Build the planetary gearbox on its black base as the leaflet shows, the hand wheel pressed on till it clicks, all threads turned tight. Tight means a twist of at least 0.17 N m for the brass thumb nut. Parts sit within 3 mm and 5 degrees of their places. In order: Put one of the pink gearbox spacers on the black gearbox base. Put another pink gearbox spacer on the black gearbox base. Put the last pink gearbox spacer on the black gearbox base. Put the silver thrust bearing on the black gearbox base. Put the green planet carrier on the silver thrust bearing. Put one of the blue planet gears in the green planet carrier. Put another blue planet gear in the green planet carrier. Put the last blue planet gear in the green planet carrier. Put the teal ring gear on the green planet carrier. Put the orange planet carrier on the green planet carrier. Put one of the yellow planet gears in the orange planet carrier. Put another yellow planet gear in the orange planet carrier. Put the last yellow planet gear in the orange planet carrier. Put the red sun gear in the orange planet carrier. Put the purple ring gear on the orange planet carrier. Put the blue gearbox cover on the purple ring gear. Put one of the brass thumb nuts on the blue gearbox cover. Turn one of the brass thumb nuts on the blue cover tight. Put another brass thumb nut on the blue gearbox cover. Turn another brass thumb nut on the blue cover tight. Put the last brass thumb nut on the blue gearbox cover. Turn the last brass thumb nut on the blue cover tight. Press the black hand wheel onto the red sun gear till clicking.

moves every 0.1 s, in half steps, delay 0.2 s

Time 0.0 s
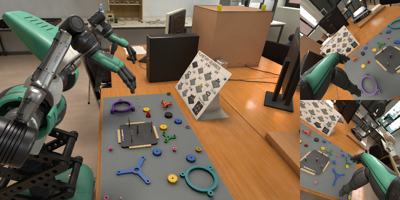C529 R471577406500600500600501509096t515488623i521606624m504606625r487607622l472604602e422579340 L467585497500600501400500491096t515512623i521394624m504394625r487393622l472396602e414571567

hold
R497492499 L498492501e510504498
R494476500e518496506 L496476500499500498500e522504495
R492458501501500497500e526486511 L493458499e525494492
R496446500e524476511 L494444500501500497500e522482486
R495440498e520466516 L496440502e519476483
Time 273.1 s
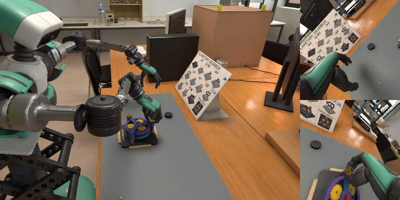C529 R504639449501600499597499477015t512531624i524562625m505560624r490543556l478542551e469580371 L501631525500600501401500512067t515494624i524412625m506413625r490460566l479461560e397574554

R501498502499534498500t514526489
hold
hold
R503496503t514521492i497487495m500493497
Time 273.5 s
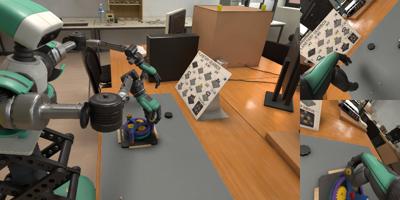C529 R504638449501600499587499450014t511532623i524562625m505560624r490543556l478542551e469582378 L501631525500600501401500512067t515494624i524412625m506413625r490460566l479461560e397574554

Rt506509498i499494498m500497499
Rt500499500i500501500m500501500
R501494502
R499480498t501499500i500502500m500502500
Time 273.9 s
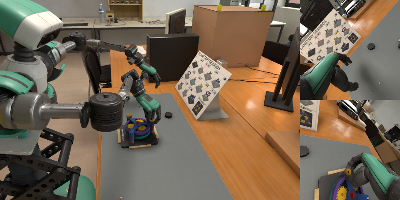C529 R505638449501600499586499449015t510531624i525562625m505561624r490543556l478542551e469582379 L501631525500600501401500512067t515494624i524412625m506413625r490460566l479461560e397574554

R497468493500498500500t502499500i500503500m500502500e502478488
R493468477500486500500t501496500i500505500m500504500
R487478458500472500500t502490500i500510500m500510500r500499502l500500503
R479488435500458500500t503488500i499512500m501513500r500498506l500499503
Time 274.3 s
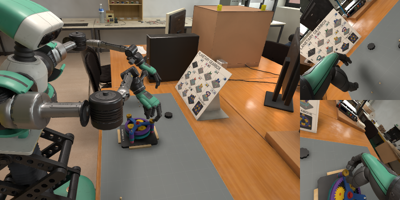C529 R504634448501600499587499450020t511529624i525565625m505563625r490543556l478542551e470580378 L501631525500600501401500512067t515494624i524412625m506413625r490460566l479461560e397574554

R472496418500448500500t503491501m501510501r500499504l501498506
R469500411498444501500t502495501m501506501r500497504l501499503e464490363
R468500409499444503500r500498504l500500503e448490361
R467498407499444503500t501500500l500500502e431496362
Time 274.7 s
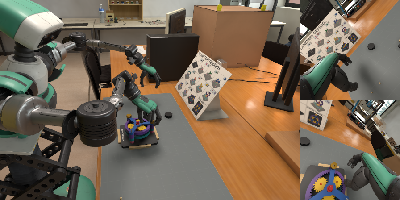C529 R500632434501600500598499480045t514517624i524577625m506576625r490541561l478540556e468577358 L501631525500600501401500512067t515494624i524412625m506413625r490460566l479461560e397575554

R467502406501444502500t501500500e411504362
R468502405500446500500r500501501e395506375
R469506407500446500500r500501501l500500501e384508390
R472508412498444501500r500501501
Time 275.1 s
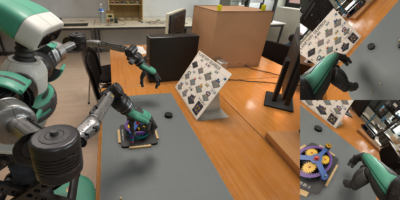C529 R493632415500600500598500521047t515516625i524578625m506578625r490539564l478540558e454577329 L501631525500600501401500512067t515494624i524412625m506413625r490460566l479461560e397575554

R474514418499444503500
R477512419500444500500r500500501l501499501
R474514413500444500500
R472516408498444501500
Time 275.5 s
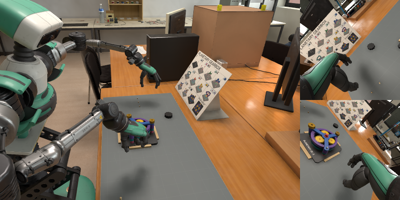C529 R486634397500600500582500558047t515516625i524578625m506578625r490540565l478540559e430578310 L501631525500600501401500512067t515494624i524412625m506413625r490460566l479461560e397574554

R472516408498442501500
R471516410500442500500
R472516412500442500500
R471516410498442501500e465510495
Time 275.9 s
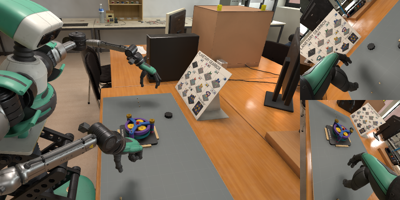C529 R480638379500600500552500585047t515516625i524578625m506578625r490540566l479539560e409579303 L501631525500600501401500512067t515494624i524412625m506413625r490460566l479461560e397574554

R471516410499442503500
R470516413499440503500
R472516418499442503500
R476520432497452503500
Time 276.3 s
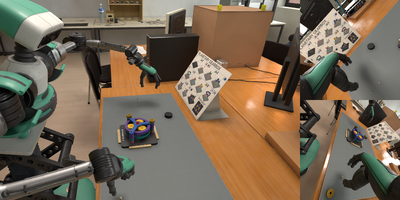C529 R474641360500600501514499599047t515516625i524578625m506578625r490540566l479539560e400581301 L501631525500600501401500512067t515494624i524412625m506413625r490460566l479461560e397575554

R482524451497466503500
R490532472496480502500
R496534484
R498522494
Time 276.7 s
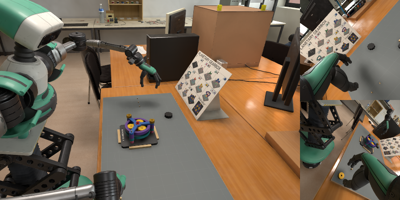C529 R470645348500600501484499599047t515516625i524578625m506578625r490540566l479539560e400581301 L501631525500600501401500512067t515494624i524412625m506413625r490460566l479461560e397575554

R499508498
hold
hold
hold
hold
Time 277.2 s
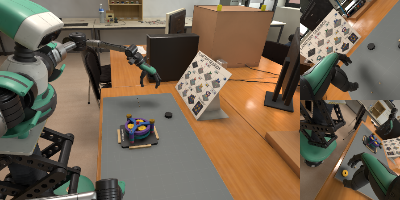C529 R470649347499600499482500598047t515516625i524578625m506578625r490540566l479539560e401581302 L501631525500600501401500512067t515494624i524412625m506413625r490460566l479461560e397575554

hold
R499498503
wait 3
R500512500t500505500i500495500m500495500
R500526500501500502500
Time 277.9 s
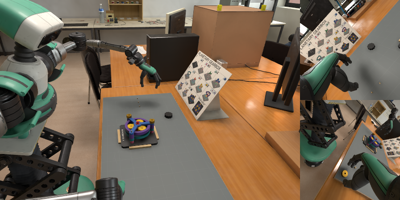C529 R469649347499600499482501598047t515516625i524578625m506578625r490540566l479539560e401581302 L501631525500600501401500512067t515494624i524412625m506413625r490460566l479461560e397575554

R500530500t500505500m500495500
R499526498t500505500i500496500m500495500
R499514498t500505500i500496500m500495500
R500504500t500505500i500496500m500495500
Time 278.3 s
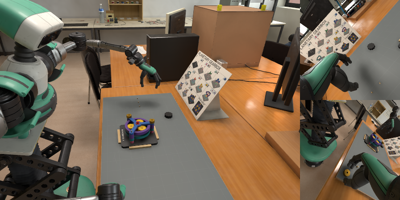C529 R469654347498600500482500598037t515521625i524573625m506572626r490540566l479539560e403581302 L501631525500600501401500512067t515494624i524412625m506413625r490460566l479461560e397575554

Rt500505500i500496501m500494500
Rt500505500i500496501m500494500
Rt500505500i500495500m500494500
Rt500505500i500493500m500494500
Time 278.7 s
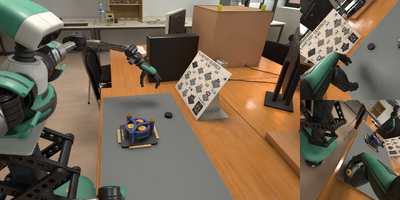C529 R469655347498600500482500598025t515527625i524568626m506565626r490540566l479539560e403581302 L501631525500600501401500512067t515494624i524412625m506413625r490460566l479461560e397575554

Rt500500499i500493499m500499499
Rt500500499i500496499m500500499
Rt500509498m500496498r500500499l500500499
R500498500t501515497i499497499m500493498r500500497l500500497
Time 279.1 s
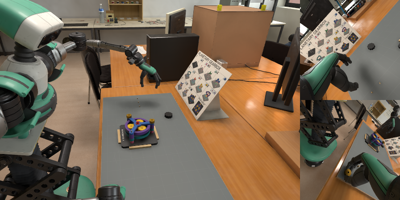C529 R469655347499600500482500598019t515527625i524562626m506562626r490540566l479539560e403581302 L501631525500600501401500512067t515494624i524412625m506413625r490460566l479461560e397575554

R500484500t501513497m500494498l501500497
R500468506t501512497i499495499m499493498r500500497
R504464531500494500500i499494498r500500497l501501497
R509470561500488500500r500500497
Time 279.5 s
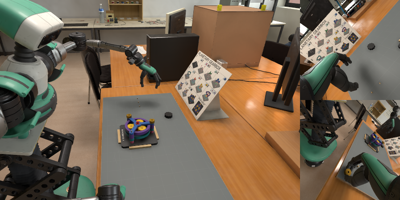C529 R470653347499600500482500598017t515530625i524563626m507562626r490540563l479539557e403581302 L501631525500600501401500512067t515494624i524412625m506413625r490460566l479461560e397575554

R513480588500484500500r500500497l500500498
R515490602500482500500r500500497l500500498
R515496607500482500500
R515496607502482499500t501513496m500493497r500501498l500501498e582498524
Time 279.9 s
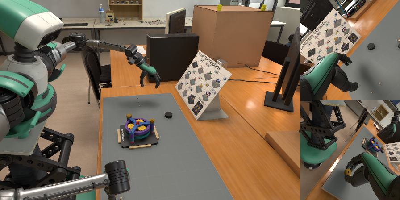C529 R472648361499600499474500597017t515530625i524562625m506561626r490540560l479540554e409580302 L501631525500600501401500512067t515494624i524412625m506413625r490460566l479461560e397575554

R514494605502480499500t501515496i499494498m500492496e585492531
R514490605501478497500t501516495i499493498e589488541
R513482603500480500500r499501499l500501499
R515470602500484500500
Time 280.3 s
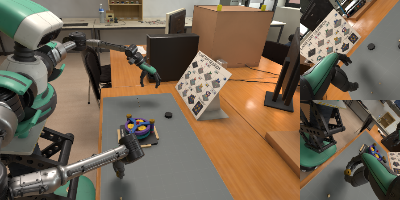C529 R475647383499600499460500592016t515530625i524562625m506561625r491540558l479541552e426580308 L501630525500600501401500512067t515494624i524412625m506413625r490460566l479461560e397574554

R513456597502486499500r500501499
R511450593502484499500
R511450593502482499500e567480567
R514458596500482500500t500513497i499494498r499502499e567480576
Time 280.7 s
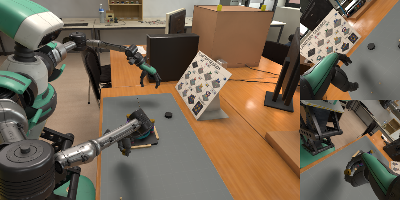C529 R478640404499600499449501586016t515530624i524562626m506561625r490541557l478541551e443578318 L501631525500600501401500512067t515494624i524412625m506413625r490460566l479461560e397575554

R514474594500484500500t501515496i499493498e559486579
R511488589502486499500
R508502564502490499500
R504510535502494499500
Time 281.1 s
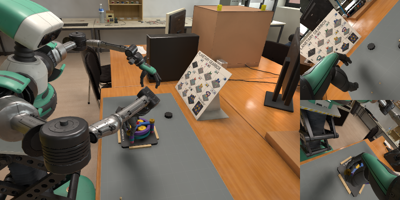C529 R481633423499600498439501579016t515530625i524562625m506561625r490543556l478542551e457574334 L501631525500600501401500512067t515494624i524412625m506413625r490460566l479461560e397574554

R502508514
hold
hold
R499500498499500498500
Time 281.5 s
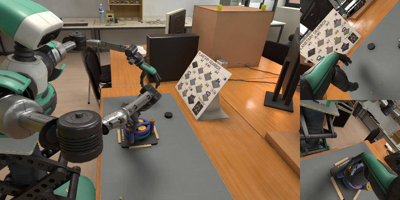C529 R482635431499600499436500576016t515530625i524562625m506561625r490543556l478542551e462575343 L501631525500600501401500512067t515494624i524412625m506413625r490460566l479461560e397574554

hold
hold
R502504499502500499500
R502510499504500500500
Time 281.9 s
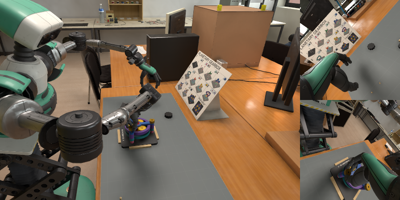C529 R482635430500600499436501576016t515530625i524562625m506561625r490543556l478542551e462575342 L501631525500600501401500512067t515494624i524412625m506413625r490460566l479461560e397574554

R502512499
R499508498
R499504498
R500502500t500511497i499495498m500493497
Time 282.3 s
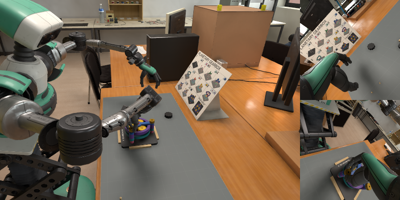C529 R482637430500600501436499576016t515530625i524562625m506561625r490543556l478542551e462576342 L501631525500600501401500512067t515494624i524412625m506413625r490460566l479461560e397574554

R500500500
hold
hold
R500498500498546501500e482484468
R500498500496592502500
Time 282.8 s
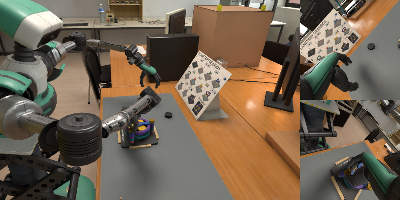C529 R482637430500600501436499576017t515530625i524562625m506561625r490543556l478542551e462577342 L501631525500600501401500512067t515494624i524412625m506413625r490460566l479461560e397574554

R499498498498602501500e464466446
R499498498500590500500t500513497i498493499m500492497e468454461
R500498500502584499500t501515495i498493498m500491496
R500498500502578499500
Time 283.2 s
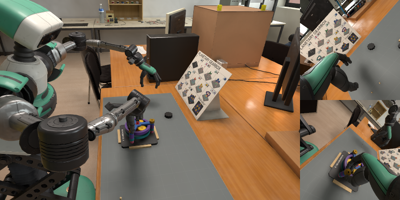C529 R482637430499600499487501599017t515530625i524562625m506561625r490543556l478542551e457572334 L501631525500600501401500512067t515494624i524412625m506413625r490460566l479461560e397575554

R499500498500572500500t501516495e492452501
R499500498498570501500
R497500499500576500500t501515496
R499498498499582498500
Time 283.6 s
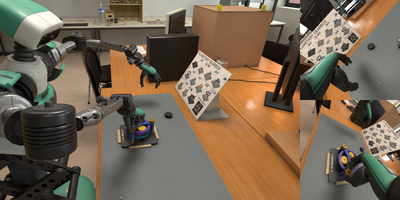C529 R482637430499600499541501591017t515530624i524562625m507561625r490543556l478542551e453563331 L501631525500600501401500512067t515494624i524412625m506413625r490460566l479461560e397574554

R500498500499586498500e524500537
R500500500500598500500
R500500500500612500500e545490587
R500500500500618500500
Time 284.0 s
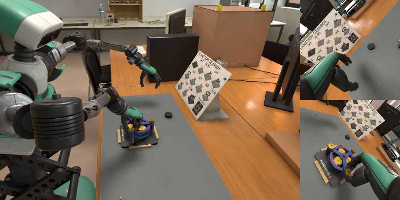C529 R482637430500600499585501553017t515530624i524562625m507561625r490543556l478542551e455561335 L501631525500600501401500512067t515494624i524412625m506413625r490460566l479461560e397574554

R501500502499618498500e542498610
R501500502500618500500
R498498501500606500500
R498498501498566501500
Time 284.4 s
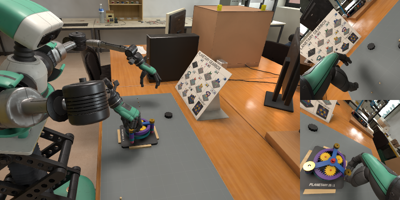C529 R482637430501600500596500472017t514529625i523562625m507561625r490543556l478542551e464560354 L501631525500600501401500512067t515494624i524412625m506413625r490460566l479461560e397574554

hold
hold
Rt503516495m499490496
R500500500500500500500
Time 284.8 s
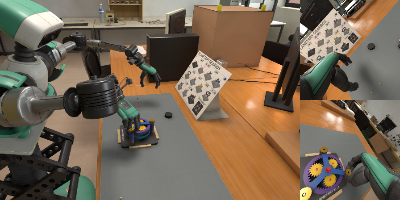C529 R482637430501600499578499437017t514530625i523562625m507561625r490543556l478542551e468564366 L501631525500600501401500512067t515494624i524412625m506413625r490460566l479461560e397574554

hold
Rt502511497i499496499m500493497
R500498500500494500500t500503500i500499500m500498500e497490499
R501498502500478500500t500499500i500501500m500501500
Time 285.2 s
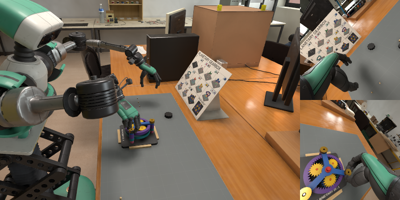C529 R482637430501600499578499437016t515530624i523562625m506561625r490543556l478542551e468564366 L501631525500600501401500512067t515494624i524412625m506413625r490460566l479461560e397574554

R501498502500442500500t500499500i500501500m500502500
R500500500500408500500t500499500i500502500e481484423
R499500498500390500500t500498500i500503500m500502500
R498500496500386500500i500502500e460494391
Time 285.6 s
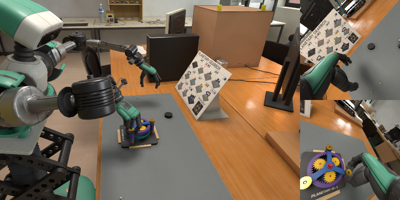C529 R482637431500600499592499462021t515527625i523563625m506563626r490543556l478542551e467562363 L501631525500600501401500512067t515494624i524412625m506413625r490460566l479461560e397574554

R498500496501386502500m500501500
R497498499501390502500m500501500r500499502l500499502e453502409
R499498498500400500500t500501500l500499504
R500498500502410499500r500498506l500499503e470488460 Le498500501
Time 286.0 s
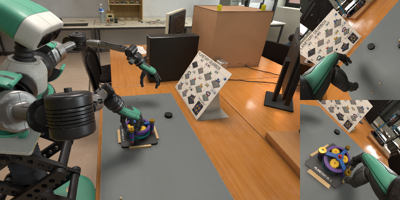C529 R482637430499600499591501541024t515526625i523565625m506565626r490543556l478542551e459561342 L501631525500600501401500512067t515494624i524412625m506413625r490460566l479461560e397575554

R500500500501418502500r500499503l501498503
R502498499501426502500l501498503
R504498500503432501500r500500502e500524489
R503498501503432501500e508560488
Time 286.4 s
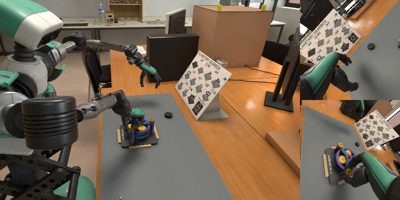C529 R482637430500600498548502588024t515527625i523565625m506566626r490541561l478539556e453559333 L501631525500600501401500512067t515494624i524412625m506413625r490460566l479461560e397574554

R502500499500424500500t500501500r500500502l501500502e516582496
R499500498500416500500i500501500r500500502e520576511
R500498500501406502500r500500502
R498500501501396502500r500500502l500501501
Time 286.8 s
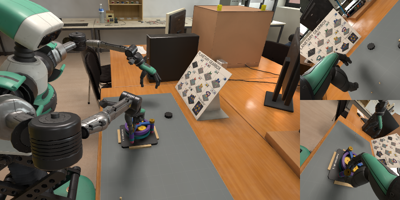C529 R482637430500600498498502600023t515527625i523565625m506566626r490541563l479538558e455569331 L501631525500600501401500512067t515494624i524412625m506413625r490460566l479461560e397575554

R498500501502390499500
R499500503502388499500e543514586
R499500503500386500500r500499501
R499498503497386499500e535496603
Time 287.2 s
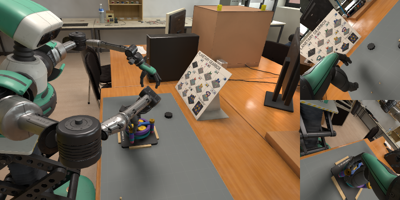C529 R482637430500600500431500572023t515528625i523566625m506566626r490541565l479539559e461578341 L501631525500600501401500512067t515494624i524412625m506413625r490460566l479461560e397574554

R500498500497410499500e521484580
R500498500497454499500
Rt500500499
hold
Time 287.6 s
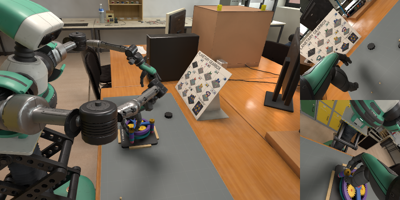C529 R482637430499600499401499511023t515527625i523566625m506566626r490540566l479539560e468578360 L501631525500600501401500512067t515494624i524412625m506413625r490460566l479461560e397575554

hold
hold
hold
R500500500500506500500t500504501i500495500m500496500
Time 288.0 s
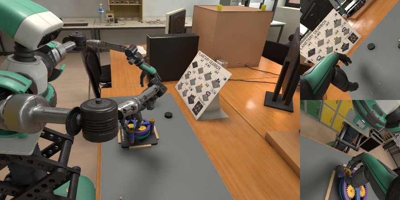C529 R482637430499600499400500509023t515527624i523566625m506566626r490540566l479539560e468577362 L501631525500600501401500512067t515494624i524412625m506413625r490460566l479461560e397575554

R499502498500518500500
R499502498500554500500t500502500i500498500m500499500
R499500498501590497500t501512496i499495498m500495497r500501499l500500499e477496419
R501500497502608499500t503524491i498490496m499490495r500500497l500500497
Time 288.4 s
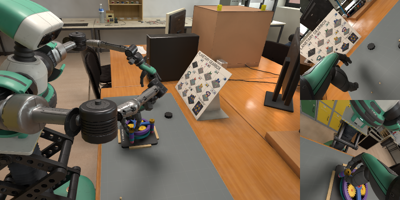C529 R482637430500600498402500519019t515529625i524563626m506563626r490540566l479539560e468578360 L501631525500600501401500512067t515494624i524412625m506413625r490460566l479461560e397575554

R499498498502612499500i498489496m499489495l501500497e460484406
R497498499500614500500t505525490i498487495m500488495r500500497
R497498499500612500500t506528488i498485494m500487494r500500497l501501498e455470425
R498498501502600499500l501500498
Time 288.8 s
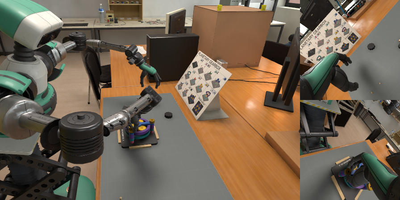C529 R482638430500600498443501582016t513532624i523563625m505561624r490540563l479539557e462576343 L501631525500600501401500512067t515494624i524412625m506413625r490460566l479461560e397574554

R497498499502588499500t506527489i498486495m499488495r500500497l500500498e470454465
R498498501502582499500t506525490m500489495l500500498
R498498501500576500500t506524491i498487496m500490496r500501497l500500498e486446497
R496498502500572500500t506522491i498488496m500491496l500501498
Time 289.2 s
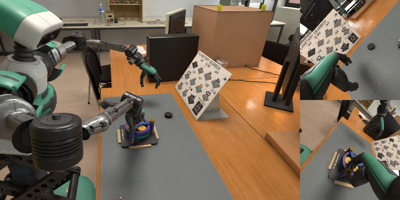C529 R482638430499600499509501600015t513532624i524563625m505561624r490540560l479540554e455569331 L501631525500600501401500512067t515494624i524412625m506413625r490460566l479461560e397574554

R496498502499572498500t505521492i498489496m500492496r500501498l500501498
R496500502499578498500t505519493m500493497r500501498e511492517
R497498503499586498500t505518494i498489497l500501499
R499498503499596498500t505519493r500501499e533496553
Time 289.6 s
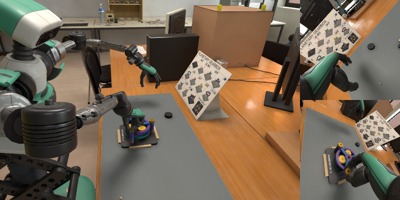C529 R482638430499600499559501581015t514532624i524563625m506561624r490541557l478541552e453562331 L501631525500600501401500512067t515494624i524412625m506413625r490460566l479461560e397573554

R500498504501604497500t506522492i497488496m500492496r499502499
R500498504501610497500e548496597
R502498504499614498500
R502498506497614499500e539502612
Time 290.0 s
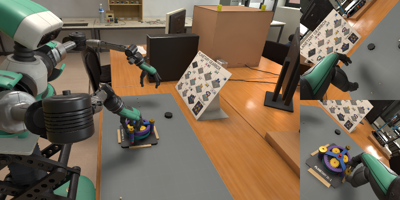C529 R482638430499600500597500524016t514531624i524563625m506561624r490543556l478542551e459561341 L501630525500600501401500512067t515494624i524412625m506413625r490460566l479461560e397574554

R502498506497614499500t506524491i498488496
R502498504499590498500t506526490i498487496m500491497
R502498504499546498500t506527489i498486495m500491496
hold
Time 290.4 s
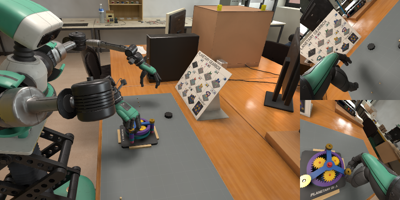C529 R482638430500600500585500447016t514531624i523563625m506561624r490543556l478542551e467563362 L501630525500600501401500512067t515494624i524412625m506413625r490460566l479461560e397574554

R503498503500502500500t506525490i498486495
hold
R503498503500496500500t503513496i499493498m500495498
R503498503500490500500t500501500i499500500m500499500
R503498503500464500500t500499500i500501500m500501500e494482474
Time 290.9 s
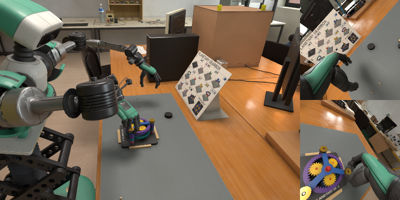C529 R482638430500600499578499437016t514531624i523563625m506561624r490543556l478542551e468565366 L501631525500600501401500512067t515494624i524412625m506413625r490460566l479461560e397574554

R503498503500422500500t500499500i500502500m500502500
R503498501500392500500t501499500e474484409
R500498500500380500500e463488392
R499500498500380500500i500499500
